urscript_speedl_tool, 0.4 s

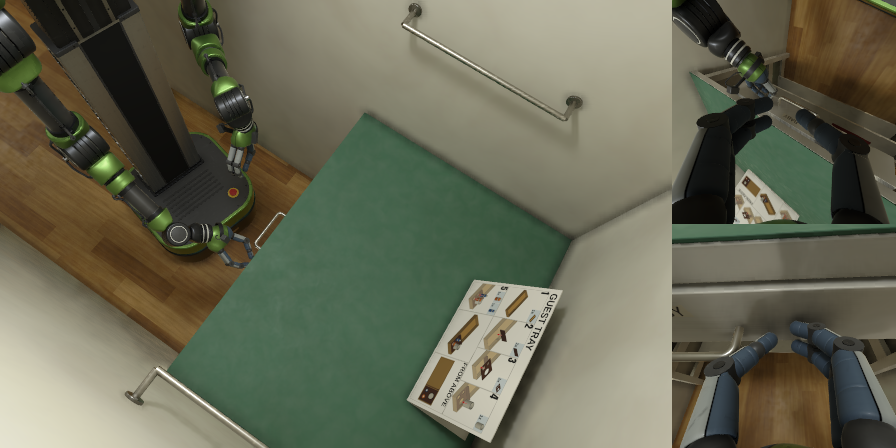R -160 1450 384, 74 49 -46, -51 -4 -86, 14, tips 0 -16 145, 12 15 146, -12 15 147. L -174 1269 615, -11 81 -58, 44 56 70, 25, tips 0 22 146, 12 -20 146, -12 -20 146. Base. Camera 2170, 8 94 33, 100 -9 0

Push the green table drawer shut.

speedl(in_tool([0.005, 0.000, 0.007, -0.01, 0.02, 0.02]), a=5) # right
rq_move(227) # right
set_thumb([0.000, 0.000, 0.000]) # right
set_index([0.000, 0.000, 0.000]) # right
set_middle([0.000, 0.000, 0.000]) # right
speedl(in_tool([0.000, 0.000, 0.000, 0.00, 0.00, 0.00]), a=5) # left
rq_move(204) # left
set_thumb([0.000, 0.000, 0.000]) # left
set_index([0.000, 0.000, 0.000]) # left
set_middle([0.000, 0.000, 0.000]) # left
set_base([0.000, 0.000, 0.000])
